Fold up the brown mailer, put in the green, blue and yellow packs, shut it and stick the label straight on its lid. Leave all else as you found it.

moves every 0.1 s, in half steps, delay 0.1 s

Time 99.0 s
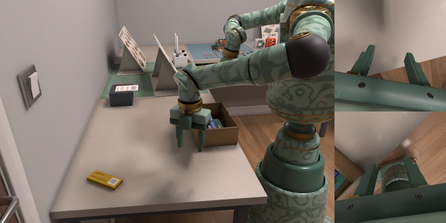C526 R557609555479597512548500587050e586554619 L507615429500600500587500450056e561536388

B495529425
B495526431
B495524437
B495522444
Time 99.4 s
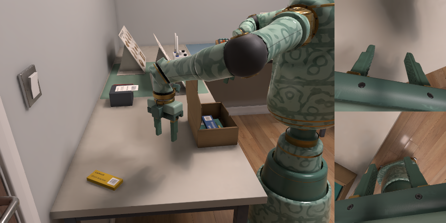C526 R567609559482597516567500575050e609554615 L489615447500600500574500432056e534536395

B496519451
B497516459
B498512468
B498508478
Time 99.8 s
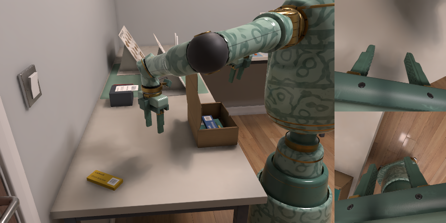C526 R573609560484597519577500564050e623554609 L480615461500600500563500422056e516536403

B499504488
hold
hold
hold
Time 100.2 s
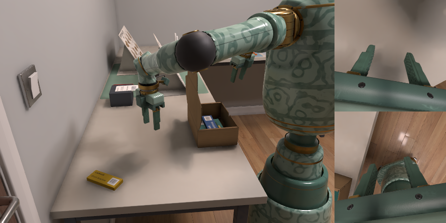C526 R575609561485597519580500561050e628554607 L478615465500600500559500420056e511536406

L492502486500484500509
L483504472500468500500
L480506466500462500500
L480506466500460500500
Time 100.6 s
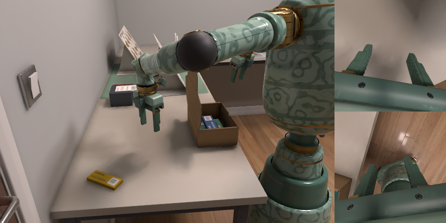C526 R575609561485597519580500561050e627554607 L476616462500600500571500429065e513536404

L480506466500460500500
L480506466500460500500
L480506466499462501500
L480506466499462501500
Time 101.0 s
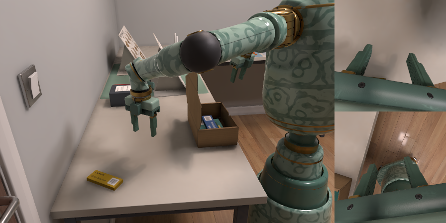C526 R575609561485597519580500561050e627554608 L472617455500600500586500450065e514536403

L480504466500460500500
L480504466500460500500
L480506466500462500500
L479506467499462501500
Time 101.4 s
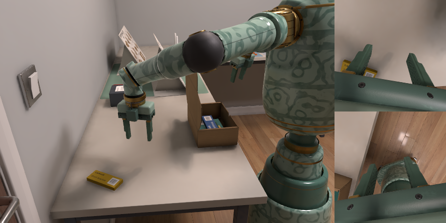C526 R575609561485597519580500561050e627554607 L467619447500600500598500480065e515536401

L479506467499462501500
L480504466500462500500
L480504466500462500500
L480506466500460500500
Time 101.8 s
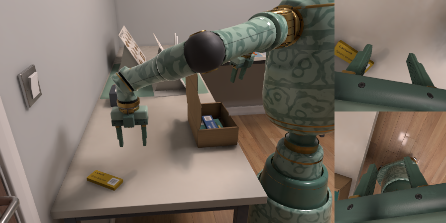C526 R575609561485597519580500561050e627554607 L463620441500600500600500505065e516536401

L482506467499460501500
L482506467499462501500
L479504467500462500500
L479506467500462500500
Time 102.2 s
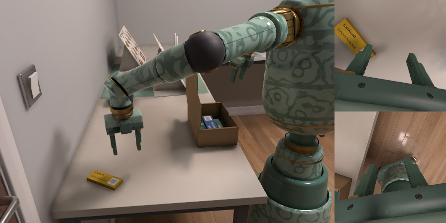C526 R575609561485597519580500561050e627554607 L459621434500600500594500533065e516536401

L479506467500462500500
L480506466499460501500
L480504466499460501500
L480504466499462501500
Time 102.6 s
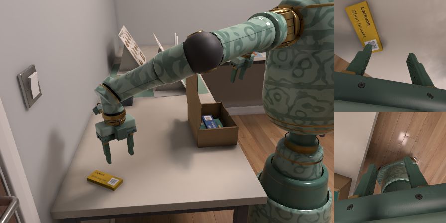C526 R575609561485597519580500561050e627554607 L454623427500600500581500559065e515536402

L480506466500462500500
L479506464500460500500
L480506466500460503500
L482504467499464501500
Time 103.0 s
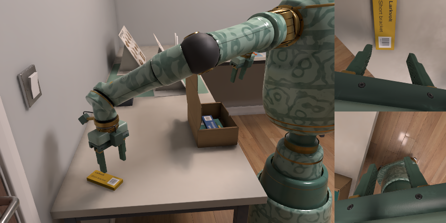C526 R575609561485597519580500561050e627554607 L450624420501600500561500579065e513537404

L489502480500478500500
L496500493500492500500
hold
hold
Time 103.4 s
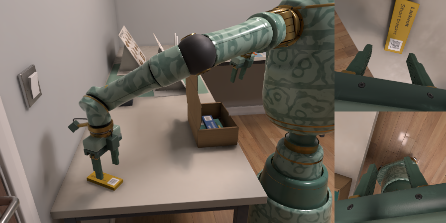C526 R575609561485597519580500561050e627554607 L447625415500600500546500589065e512538406

L484522518
L467546535500502500500
L469558537
L480554522
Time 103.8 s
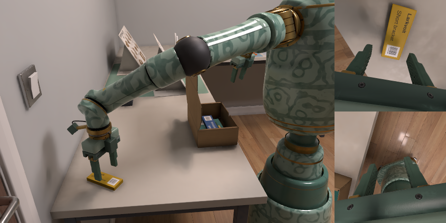C526 R575609561485597519580500561050e628554607 L444630419500600500547500589065e508541412

L490544510
L497532503
L500518500
hold
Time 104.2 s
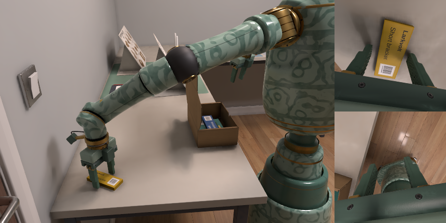C526 R575609561485597519580500561050e627554607 L442640422501600500547500588065e504548420

hold
L500500500500500500497
hold
L501500501500500500497
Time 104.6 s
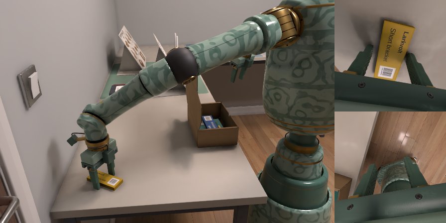C526 R575609561485597519580500561050e627554607 L441640422500600500547500588062e504549421

hold
L500500500500500500497
hold
L500500500500500500497
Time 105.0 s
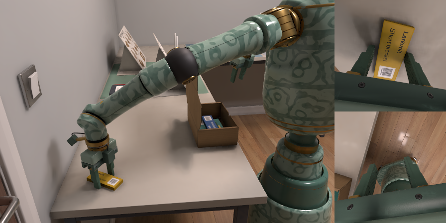C526 R575609561485597519580500561050e627554607 L442640422500600500547500588056e504549421

hold
L500500500500500500497
hold
L501500499500500500497
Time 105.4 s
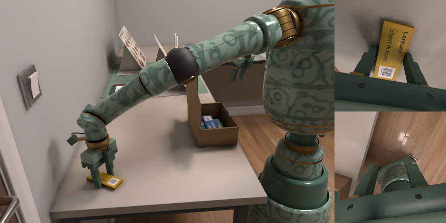C526 R575609561485597519580500561050e627554607 L441640422501600500547500588050e504549421

hold
L501500499500500500497
hold
L500500500500500500497
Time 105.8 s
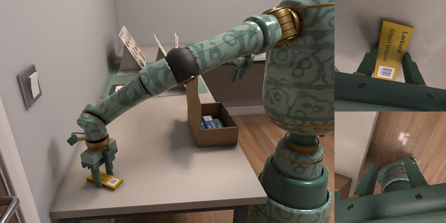C526 R575609561485597519580500561050e627554607 L441640422500600500547500588044e504549421

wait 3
L501476501
L501450501
L501438499
L501444499
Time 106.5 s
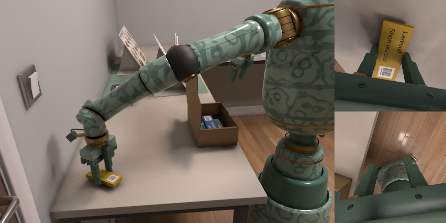C526 R575609561485597519580500561050e627554607 L441636422500600500547500588044e505545418

L501464499
hold
hold
L500500500
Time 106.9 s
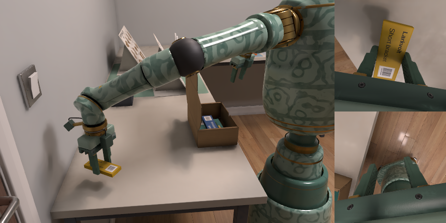C526 R575609561485597519580500561050e627554607 L442628422500600500547500588044e506542414

hold
B499498505
B497495516
B494492529
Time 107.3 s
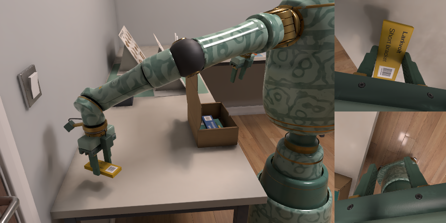C526 R575609560485597519578500562050e626554608 L443628419501600500545500589044e509542412

B492489540
B491486550
B489482560
B488480568
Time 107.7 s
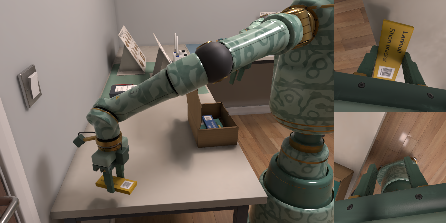C526 R571609553483597517569500573050e616554608 L462628395501600500532500595044e527542398

B487478573
B486477578
B486476579
B486476579
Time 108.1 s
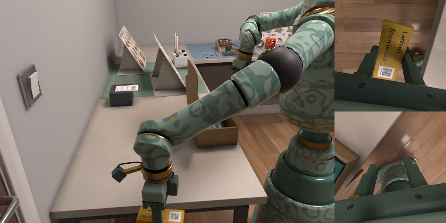C526 R569609544480597513553500585050e604554606 L492628367500600500513500599044e551542384

B486477579
B487478575
B488480569
B489481563
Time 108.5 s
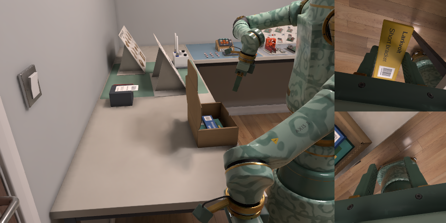C526 R568609532477597508533500594050e588554601 L533628343500600500490500600044e587542373

B490484554
B491487544
B494491532
B496494521
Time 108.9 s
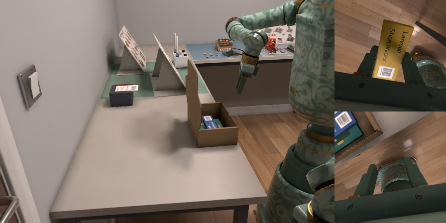C526 R569609525476597504518500598050e577554595 L563628332500600500475500597044e614542370

B498497510
hold
hold
hold
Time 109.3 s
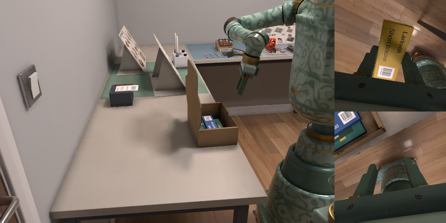C526 R570609524476597504516500599050e575554594 L568628331500600500473500596044e621542370

hold
hold
L498490547500514500500
L497482593500528500500
L498476615500534500500
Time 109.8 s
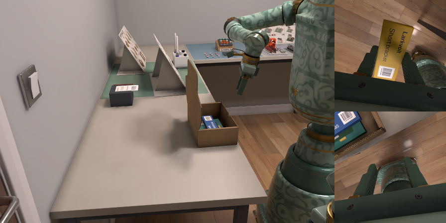C526 R569609524476597504516500599050e575554594 L568628334501600500476500597044e623541369

L498478615500534500500
L496478613503534500500
L496478616503534500500
L496478616501534499500
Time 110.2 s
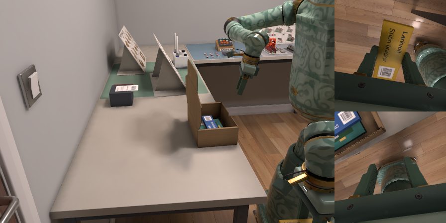C526 R569609524476597504516500599050e575554594 L567623358500600500501500600044e632537368

L498478615500534500500
L496478613501534499500
L495478615503534500500
L494480616503534500500
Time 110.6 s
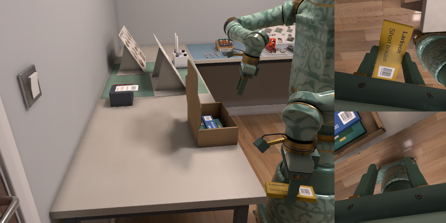C526 R570609524476597504516500599050e575554594 L566618385500600499529500596044e630537368

L492482614501534499500
L489484614500534500500
L485486613500534500500e431508518
L482488613501534499500
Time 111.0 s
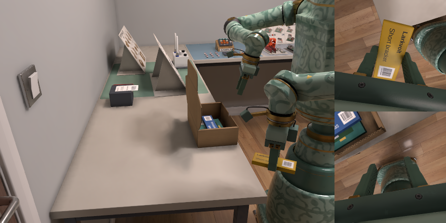C526 R570609524476597504516500599050e575554594 L564615406500600499549501587044e623539369

L475490612501536499500
L472496612501534499500
L468498610501534501500
L467500609501534501500
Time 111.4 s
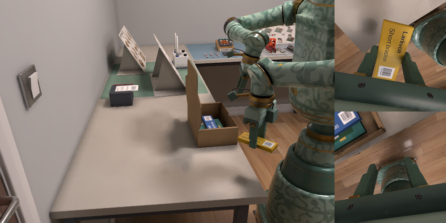C526 R569609524476597504516500599050e575554594 L558613433501600499571500570044e599542379

L465502610501534501500
L462502610501534501500
L462500607500534500500
L464500606500534500500
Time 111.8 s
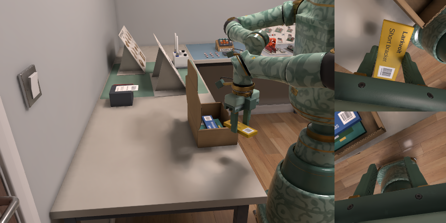C526 R569609524476597504516500599050e575554594 L552614453500600500585500553044e585545391

L464502609501532501500
L464502609501532501500
L462502607501534501500
L462502607501534501500
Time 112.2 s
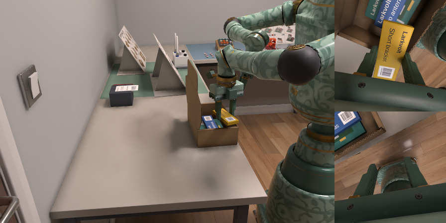C526 R569609524476597504516500599050e575554594 L544614476501600499595500530044e572547411

L465502602501532501500
L478500563501520501500
L491500523
hold
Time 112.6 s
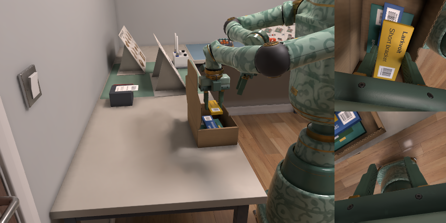C526 R569609524476597504516500599050e575554594 L537614496501600499600499509044e565549431

hold
hold
hold
L494532497
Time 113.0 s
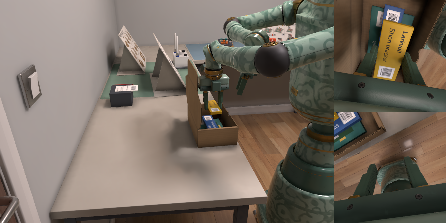C526 R569609524476597504516500599050e575554594 L537614496500600500600500509044e566550430

L490562496
L492566497
L497554500
L501540499
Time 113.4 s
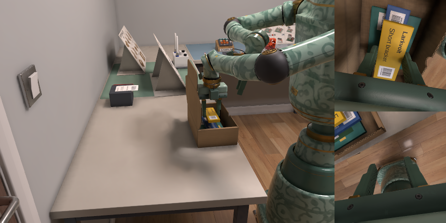C526 R569609524476597504516500599050e575554594 L535626496500600500600500509044e567557433

L501526499
L500514500
hold
hold
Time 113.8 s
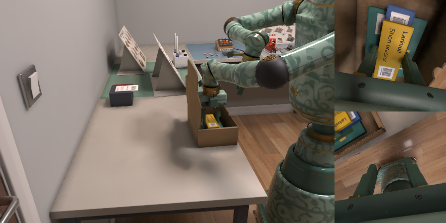C526 R569609524476597504516500599050e575554594 L535631495500600500600500509044e568560433

hold
R482490507500484500496 L501498499500500500515
R463482514500468500500
R455480519500462500500 L501498501
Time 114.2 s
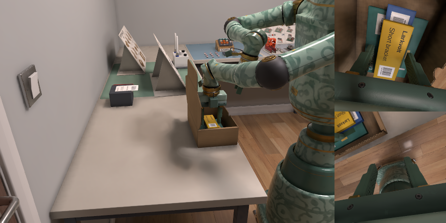C526 R567608525476597502508500600046e576554595 L535631495500600500600500509059e568560433

R455480519499462501500 L501490501
R455480519499462501500 L506454500
R456480518499462501500 L513418499
R456478518500462500500 L533404496
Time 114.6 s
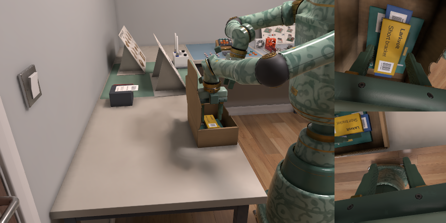C526 R557603529476597494480501598046e579554603 L536625496500600500600500509059e567557432

R456478518500462500500 L548406489503500500500
R456478518500462503500e513506516 L550416468507500499500
R456480518500462503500 L543424447510500499500
R456480518500462500500 L523428429513500499500
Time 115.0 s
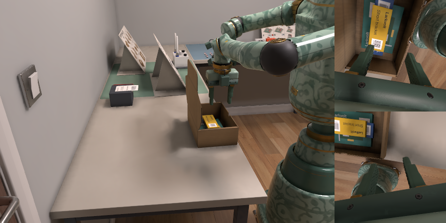C526 R548599533478597488454501589046e582554607 L545606491499600504600500509059e567546423

R456480518500462500500 L502434419513500499500
R456478518499462501500 L482438416511500497500
R456478518499462501500 L471442416510500499500
R457480519499462501500 L462446416511500500500
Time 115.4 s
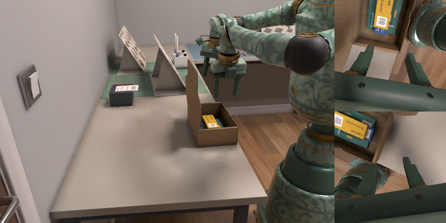C526 R538595536482597481432501573046e583554609 L544593475499599512600499509059e574539404

R456480518499460501500 L455450418511500500500
R457480517500462500500 L447458423513500499500
R457478517501462501500 L434468433513498499500
R456478515500462500500 L420492453511498500500
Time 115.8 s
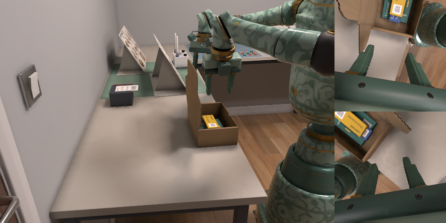C526 R529590540488596476414502551046e582553607 L534583458500598522600498509059e582536394

R455480511500462500500 L414512475510500501500
R456480507499462501500 L442516493507500501500
R459482501499462501500
R466484488499462501500 L500500500
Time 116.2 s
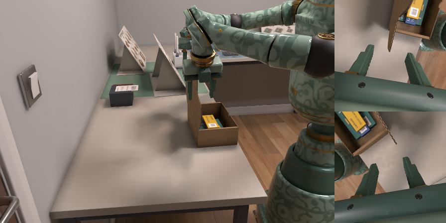C526 R518586542496596473402502521046e577550599 L520584453500596528600497509059e579539397

R472486477500462500500
R476490467501464501500
R480492463501466501500
R490496473500478500500
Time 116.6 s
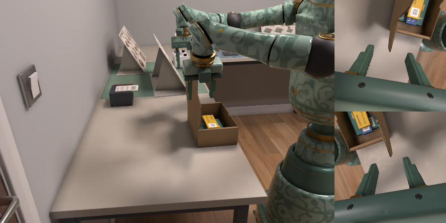C526 R513584537503596473400502497046e573548590 L520584453499596528600498509059e580539397

hold
L501498501
hold
hold
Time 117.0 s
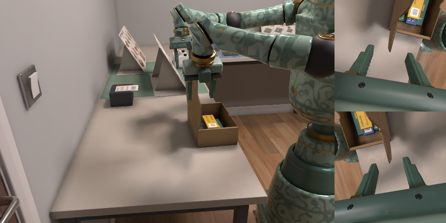C526 R512584534505596473400502491046e571547585 L520584453499596528600498509059e579539397

hold
R509532486499500507500 L506534509500500506487
R516562473499498510500 L510566518499500510500
R514570472500498508500 L508574520500500508500
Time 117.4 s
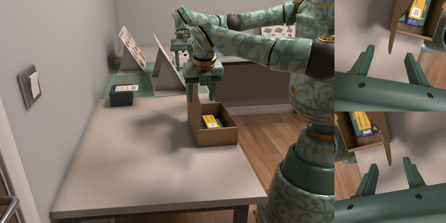C526 R514590532501596472400499490046e572552586 L521591455496596527600501510046e580543396

R507556479 L503558517
R504532490 L501532510
hold
L501500501499500501500
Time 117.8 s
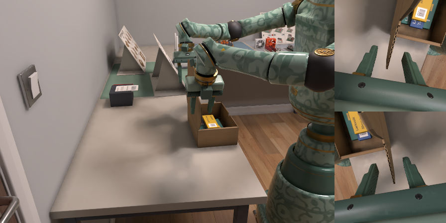C526 R515598529500596473401497490046e573557585 L521599457494596528599503510046e581547397

hold
hold
R500498500500500500460 L501498499500500500460
R500498500500500500460 L501498499500500500460
